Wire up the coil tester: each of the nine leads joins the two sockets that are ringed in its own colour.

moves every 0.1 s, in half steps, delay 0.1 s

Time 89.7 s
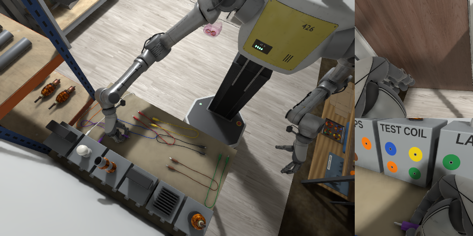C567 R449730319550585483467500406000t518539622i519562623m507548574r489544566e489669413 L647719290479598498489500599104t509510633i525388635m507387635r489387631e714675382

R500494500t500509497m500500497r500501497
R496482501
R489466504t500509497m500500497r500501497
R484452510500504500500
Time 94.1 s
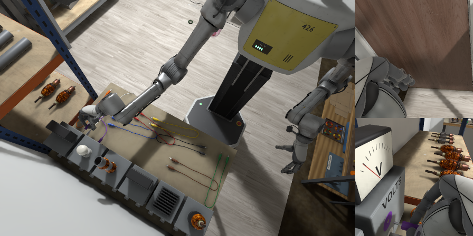C567 R407712324475587458414500551000t518540622i519562623m507549567r489546560e510679387 L648719290479598498489500599104t509510633i525388635m507387635r489387631e714675382

R498496494
R499498496
R497498497
R498498494
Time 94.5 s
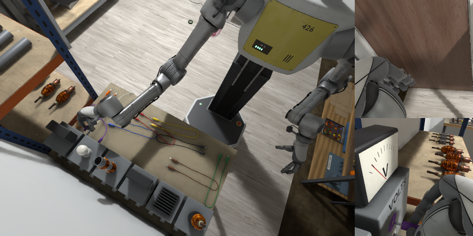C567 R406712323475588460414500551000t518540622i519562623m507549567r489546560e508678386 L648719290479598498489500599104t509510633i525388635m507387635r489387631e714675382

R498498494
hold
hold
Rt502511496i502489495
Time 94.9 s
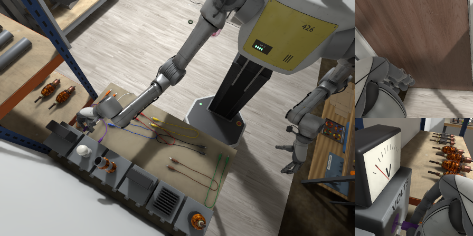C567 R405712322475588460414500551000t518540622i519562623m507549567r489546560e508677385 L647719290479598498489500599104t509510633i525388635m507387635r489387631e714675382

Rt502510497i501490496
Rt502511496i501490495
R499498498t502516494i502486493
R499498496
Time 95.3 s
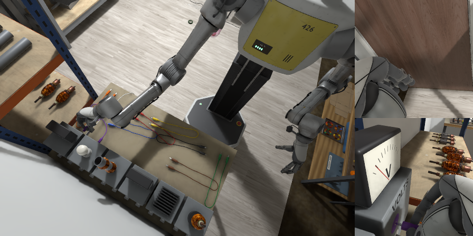C567 R405712322475588460414500551000t518540622i519562623m507549567r489546560e508677385 L647719290479598498489500599104t509510633i525388635m507387635r489387631e714675382

R497496492t502516493i503485492
R495498491t503519491i504483490
R493498487t503522489i504480488
R493498486t504525488i505478487e487490492
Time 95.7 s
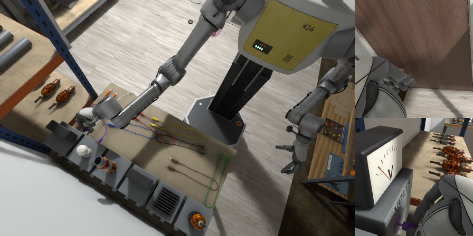C567 R405712321475588460414500551000t518540622i519562623m507549567r489546560e507677384 L648719290479598498489500599104t509510633i525388635m507387635r489387631e714675382

R492496484t504527486i505476485e486488490
R490498482t504529485i505475484
R491498482t504529485
Rt503529485i505475483
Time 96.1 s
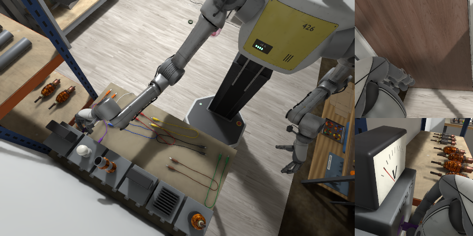C567 R404712320475588460414500552000t518539622i519561622m507549567r489546560e506675383 L648719290479598498489500599104t509510633i525388635m507387635r489387631e714675382

Rt503529485
Rt503529485
Rt503529485
Rt503529485 Li499500500m500507500r500502500
Rt503529485 Li496500500m499528494r499521500
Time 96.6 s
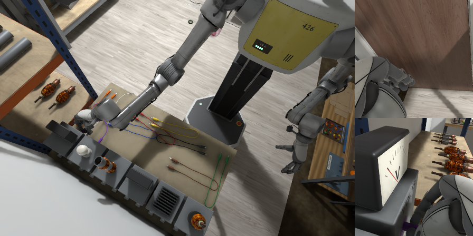C567 R404712319475588460414500552000t518540622i519561622m507549567r489546560e505675382 L648719290479598498489500599104t509510633i525388635m507388635r489387631e714675382

Rt503529485 Li493500500m499554474r499555485
Rt503529485 Li493500500m500556451r500563458
Rt503529485 Lm501535457r501545444
Rt503529485 Lm501512476r502517456
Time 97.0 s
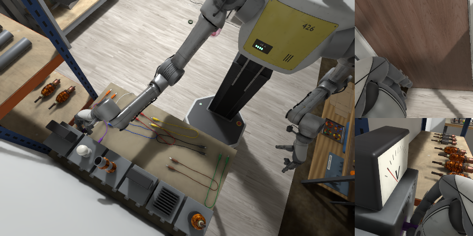C567 R404712319475588460414500552000t518540622i519561622m507549567r489546560e505675382 L648719290479598498489500599076t509510633i518388635m506448599r488449604e714675382

Rt503529485 Lm501503492
Rt503529485 Lm500500494
Rt503529485 Lr500500498
Rt503529485
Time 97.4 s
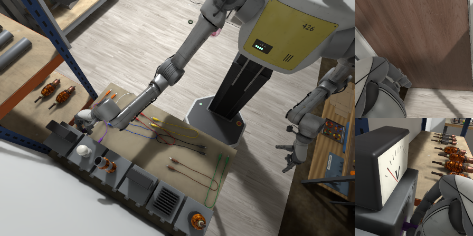C567 R404712319475588460414500552000t518540622i519561622m507549567r489546560e505675382 L648719290479598498489500599073t509510633i517388634m507453582r489457572e714675382

Rt503529485 Lm500500499
Rt503529485
Rt502521491i503481489
R498496494t501506498i501494498
R500498500t500499500i499500500
Ri499501500
R503500501t500499500
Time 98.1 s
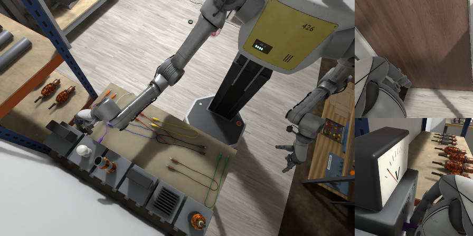C567 R403712319475588459414500551000t518539622i520561623m507549567r489546560e505675382 L648719290479598498489500599074t509510633i517388634m507453580r489457571e714675382

Ri500501500
Rt500497500i500503500
Rt499492500i499508500m500499504r500499504
R504494505t499492500i499509500m500499506r500497507
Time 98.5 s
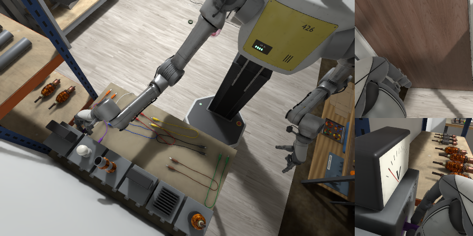C567 R404712319475588459414500551003t517537622i519564623m507549567r489546560e506675383 L648719290479598498489500599074t509510633i517388634m507453580r489457571e714675382

R505480509t499495500i499506500m499499506r500498508
R510464518m499500507r500499507
R517448530i500500501m500500506
R527442541500498500500m500500506r500500503
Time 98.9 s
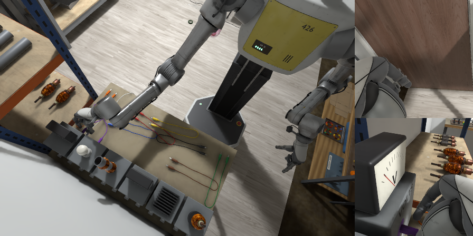C567 R404709320475588460414500551014t516530622i518572623m507547574r489544568e506676384 L647719290479598498489500599074t509510633i517388634m507453580r489457571e714675382

R542446547502494499500
R557458546502488499500
R561474536502484499500e530528549
R561488527503482497500e527524548
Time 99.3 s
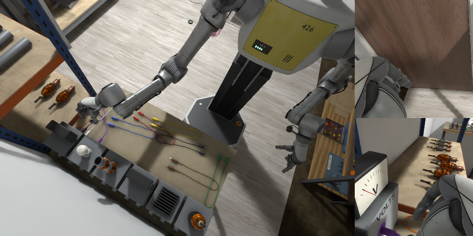C567 R412698329477588459412499548014t516530622i518572624m507547580r489544571e511681391 L648719290479598498489500599074t509510633i517388634m507453580r489457571e714675382

R556496520503482497500
R555500519502482499500
R567500521502478499500
R582498528504474499500
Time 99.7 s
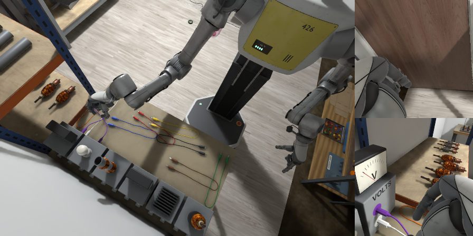C567 R424697333483589458407499537014t516530622i518572624m507547580r489544571e517686401 L647719290479598498489500599074t509510633i517388634m507453580r489457571e714675382

R604498535506468498500
R618500539506462498500e554520587
R625500541505460496500e555514595
R627498540506458498500
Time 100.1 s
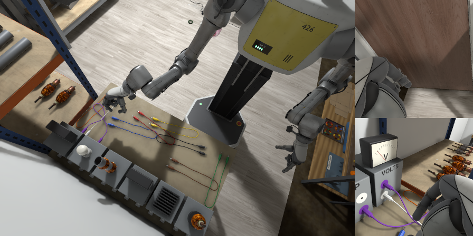C567 R444697340492591458401498516014t516530622i518572624m507547580r489544571e528691414 L648719290479598498489500599074t509510633i517388634m507453580r489457571e714675382

R627500540506458498500
R629504539506458498500
R629510539506458498500
R627516540506460498500e559482600
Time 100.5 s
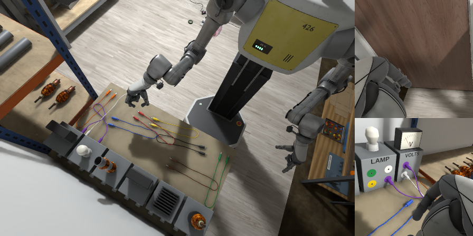C567 R471697348503592462401499488014t516530622i518572624m507547580r489544571e541692433 L648719290479598498489500599074t509510633i517388634m507453580r489457571e714675382

R620522540506462500500
R610530542506464500500
R584546546509474501500
R557562554512484504500
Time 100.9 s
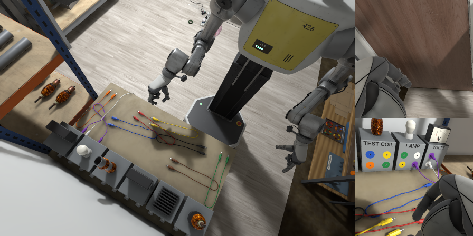C567 R495702356512594468407499462014t516530622i518572624m507547580r489544571e554687452 L648719290479598498489500599074t509510633i517388634m507453580r489457571e714675382

R534568554515492505500
R519562548514496504500
R509550537511500502500
R504534524508500504500
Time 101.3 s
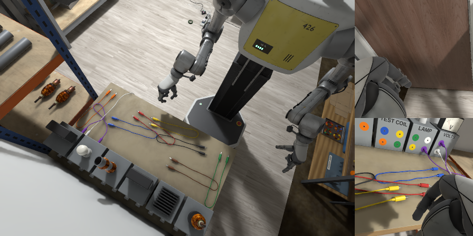C567 R504714367511597478411500455014t516530622i518572624m507547580r489544571e565682464 L648719290479598498489500599074t509510633i517388634m507453580r489457571e714675382

R502516512
hold
hold
R500500500
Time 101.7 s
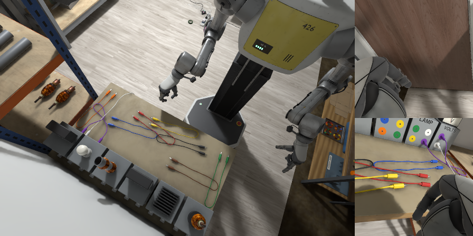C567 R505719370509598481411500455014t516530622i518572624m507547580r489544571e567680466 L648719290479598498489500599074t509510633i517388634m507453580r489457571e714675382

hold
hold
R500500500
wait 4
R498500501
hold
B500499500
R500500500 B500495500
B500488500
B501480500
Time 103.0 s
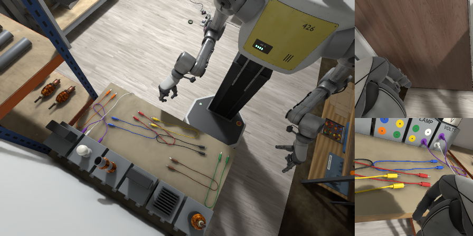C567 R504719370509598481411500455014t516530622i518572624m507547580r489544571e567680466 L647719290479598498489500599074t509510633i517388634m507453580r489457571e713675382

B501472500
B502465500
B502458499
B502451499
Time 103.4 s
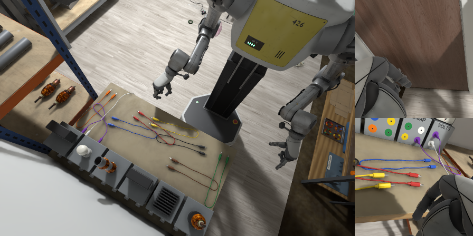C567 R495719375509598481411500455014t516530622i518572624m507547580r489544571e557680471 L638719295479598498489500599074t509510633i517388634m507453580r489457571e704675387

B502445499
B502440500
B502436500
B502431500
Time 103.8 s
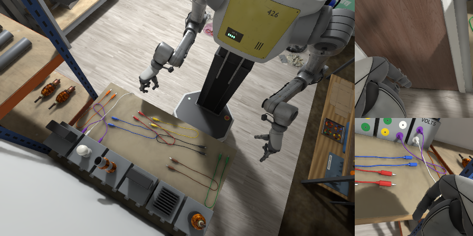C567 R475719385509598481410500455014t516530622i518572624m507547580r489544571e538680480 L618719304479598498489500599074t509510633i517388634m507453580r489457571e684675396

B503428499
B503426499
B503425499
B503424499
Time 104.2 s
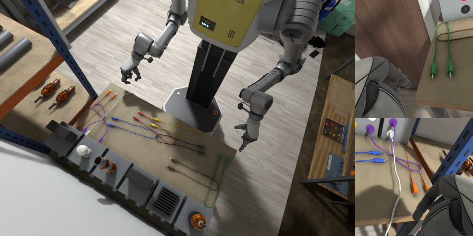C567 R449719398509598481410500456014t516530622i518572624m507547580r489544571e512680493 L592719317479598498489500599074t509510633i517388634m507453580r489457571e659675409

B503424499
B503424500
B503426500
B502429499
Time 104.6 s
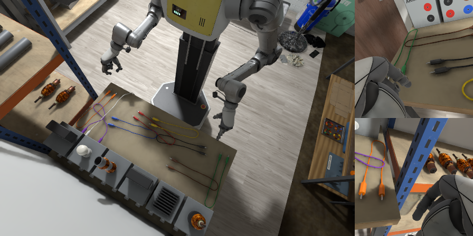C567 R421719412509598481410500456014t516530622i518572624m507547580r489544571e485680508 L564719331479598498490500599074t509510633i517388634m507453580r489457571e631675423

B502433499
B502437499
B503442500
B502448500
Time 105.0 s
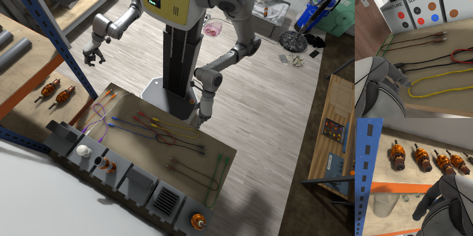C567 R396719425509598481410500456014t516530622i518572624m507547580r489544571e460680520 L538719344479598498490500599074t509510633i517388634m507453580r489457571e606675436

B502454500
B501460499
B501467499
B501475500
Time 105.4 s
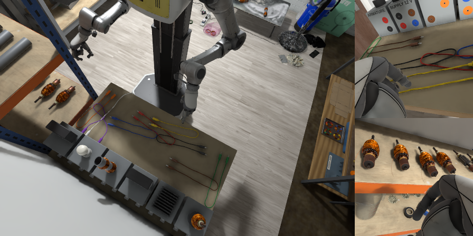C567 R378719434509598481410500456014t516530622i518572624m507547580r489544571e442680529 L521719353479598498490500599074t509510633i517388634m507453580r489457571e588675445

B501483500
B500491500
hold
hold
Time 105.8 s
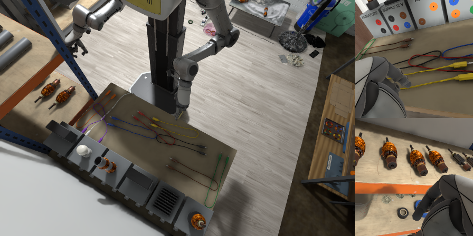C567 R371719438509598481410500456014t516530622i518572624m507547580r489544571e435680533 L514719357479598498490500599074t509510633i517388634m507453580r489457571e581675448

hold
hold
hold
hold
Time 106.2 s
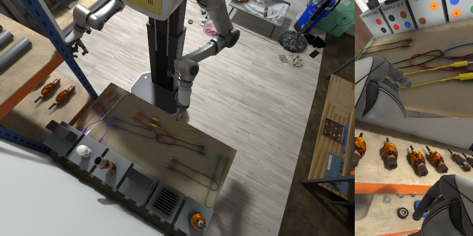C567 R372719438509598481410500456014t516530622i518572624m507547580r489544571e435680533 L514719357479598498490500599074t509510633i517388634m507453580r489457571e581675448

hold
hold
hold
hold
hold
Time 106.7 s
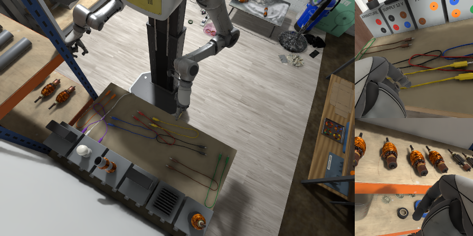C567 R372719438509598481410500456014t516530622i518572624m507547580r489544571e435680533 L514719357479598498490500599074t509510633i517388634m507453580r489457571e581675448

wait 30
L494486494499500503500t500497500i499505501
L484472484500500506500t501494501i500509502
L476456475500500511500t502491501i500512501
L472448470498500513500t502490500i500512500
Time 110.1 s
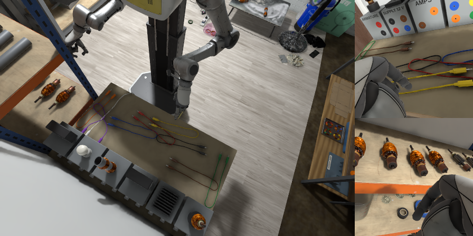C567 R372719438509598481410500456014t516530622i518572624m507547580r489544571e435680533 L512715355476597498490500599066t509506634i516394636m507453580r489457571e581676447

L470442464499502515500t502489500i500511498
L474444456499504515500t502490498i500510495
L491456438500508513500t502490495i500510492e523494422
L509472418500514511500t503490492i500509490
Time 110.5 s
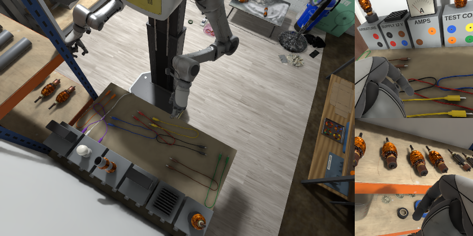C567 R372719438509598481410500456014t516530622i518572624m507547580r489544571e435680533 L506704347466594498492499600045t512492633i517410632m507453580r489457571e580678437

L523484396501522510500t502490490i500509493
L530490381503526509500t502490493i500509496
L535492371503526509500t502491496i501510499
L534494369503526509500t501493499i501505500
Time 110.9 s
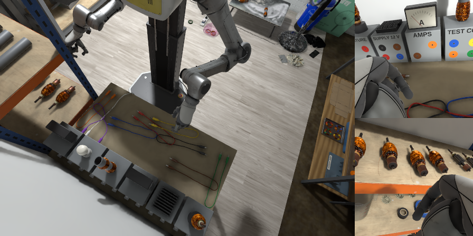C567 R372719438509598481410500456014t516530622i518572624m507547580r489544571e435680533 L510701325460592506508497600026t515480623i517422624m507453580r489457571e590671416

L535496371503526509500i501505500
L535500371503526509500t500496500
L534510373505526509500t501496500
L532520380506524506500t501496500
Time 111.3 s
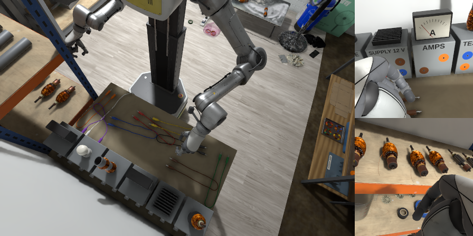C567 R372719438509598481410500456014t516530622i518572624m507547580r489544571e435680533 L517701299456588517527495596017t516473622i518428624m507453580r489457571e596656390

L530532387508520504500t500496499i500505499m500500499r500500499
L528544399510518503500t500499500i500501500m501500500r500499500
L518552419509516501500t500499500m500500501
L507554442506512500500m500500501
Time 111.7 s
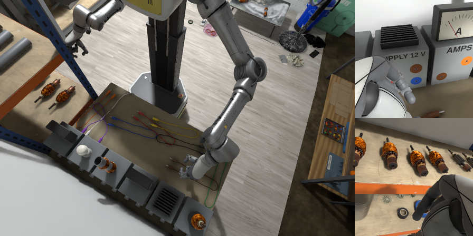C567 R372719438509598481410500456014t516530622i518572624m507547580r489544571e435680533 L522709277456585530541489590012t516470622i518430623m507453580r489456571e587648368

L498548471502506499500
L493538492499502498500r500501500
L496522501499500498500
L497508503499500498500
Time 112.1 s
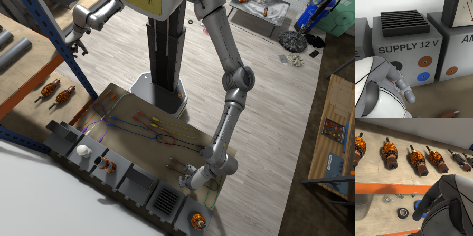C567 R372719438509598481410500456014t516530622i518572624m507547580r489544571e435680533 L522718271458584534546487588012t516470622i518429624m507453581r489456571e574650358

hold
hold
hold
hold
L491500510t501497500i500503500
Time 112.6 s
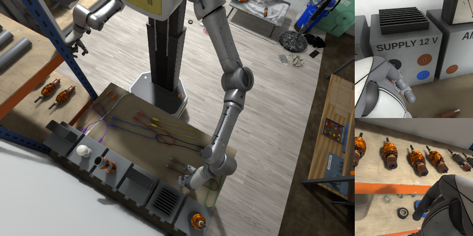C567 R372719438509598481410500456014t516530622i518572624m507547580r489544571e435680533 L522719271458584534546487588012t516470622i518429624m507453581r489457571e573651358

L478504516t500497499i500503499m500500499
L463510526500498500500t501487496i502513495m500500497r500499498
L454514531t500498500i500502500m499500500r500499500
L454520531t500494499i501506499m500500499r500500499
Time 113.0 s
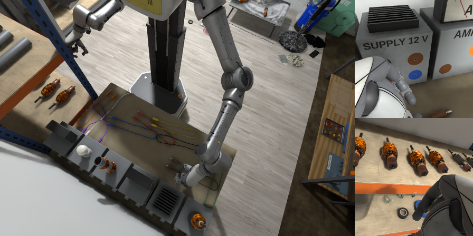C567 R372719438509598481410500456014t516530622i518572624m507547580r489544571e435680533 L517721274458584534545487588001t518462620i519437621m507453579r489456570e574653360

L461524527501498502500t499504502i499495503m500500502r500500501
L474528518
L486528509r500500501
L497524503
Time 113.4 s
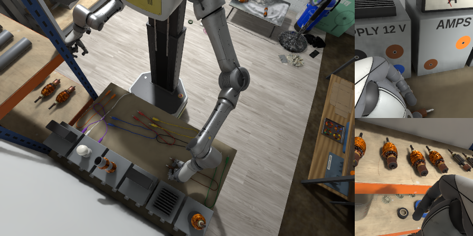C567 R372719438509598481410500456014t516530622i518572624m507547580r489544571e435680533 L510726279457584534544487589005t517464622i519434624m507453580r489456571e573657363

L499520504
L499512503
hold
hold
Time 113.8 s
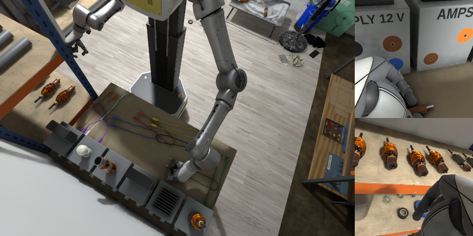C567 R372719438509598481410500456014t516530622i518572624m507547580r489544571e435680533 L509730279457584534544487589005t517465622i519434623m507453580r489456571e570659363

hold
Lt500499501i500501501
Lt501496501i500504501
Lt501495500
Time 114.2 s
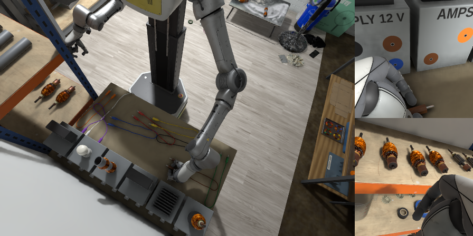C567 R372719438509598481410500456014t516530622i518572624m507547580r489544571e435680533 L509730278457584534544487589005t517465622i519434623m507453580r489456571e570659363

Lt501494499i500505500
Li500503498
Lt501488495i502511494m500500497r500500497
Lt502480491i504518489
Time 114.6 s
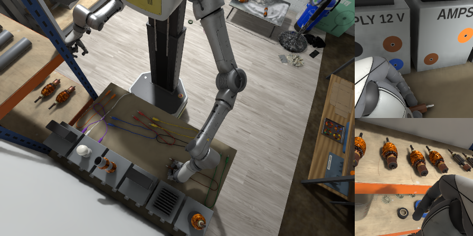C567 R372719438509598481410500456014t516530622i518572624m507547580r489544571e435680533 L509730278457584534544487589000t518461623i519437624m507453580r489456571e570659363

Lt502478490i504520488m500500496r500500497
L499500504t502479491m500500497r500500497
Lt502479491m500500497r500500497
Lt502480491m500500497r500500497
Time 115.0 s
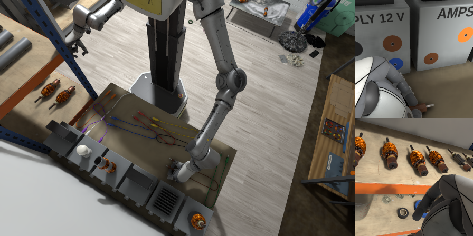C567 R372719438509598481410500456014t516530622i518572624m507547580r489544571e435680533 L509730279457584534544487589000t518459622i520438623m507453576r489456567e570659363

Lt502480491i503520489m500500497r500499497
Lt502480491m500500497r500499497
L503500503t502480491m500500497r500499497
L516498497t502480491m500500497r500499497
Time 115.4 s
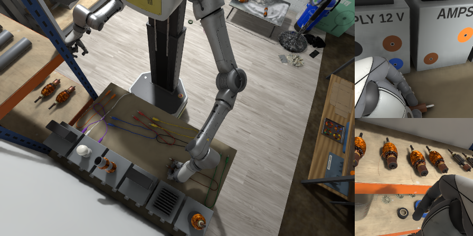C567 R372719438509598481410500456014t516530622i518572624m507547580r489544571e435680533 L509730279457584534544487589000t518460622i520438623m507453572r489455563e570659363

L530492489t502480490m500500497
L543480483498500501500t502479490m500499498r500499498
L544468480496498501500t501484494i502515492m500499498r500499499
L533460486494496502500t501490496i501510495m500499498r500499499
